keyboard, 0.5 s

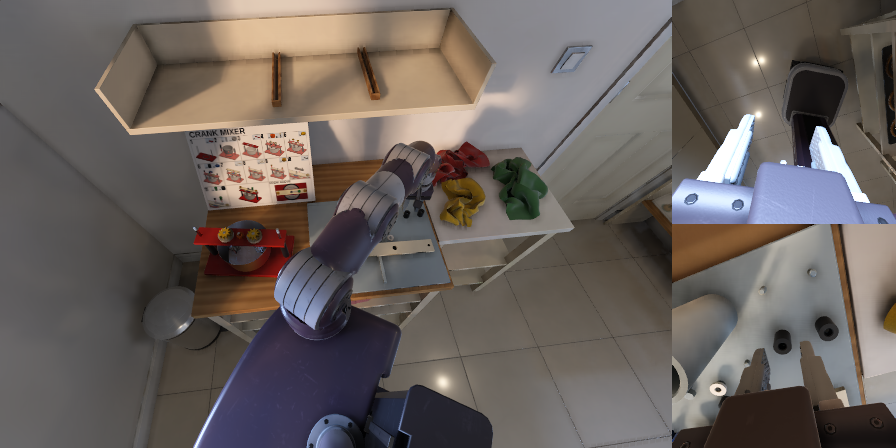R 271 825 587, -1 100 -1, 100 1 -4, 34. L -394 600 -172, 0 100 0, 40 0 92, 60. Base. Head -67 58. Camera 893, 0 85 53, 100 0 0

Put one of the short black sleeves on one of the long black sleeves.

R> a2 f30 s1
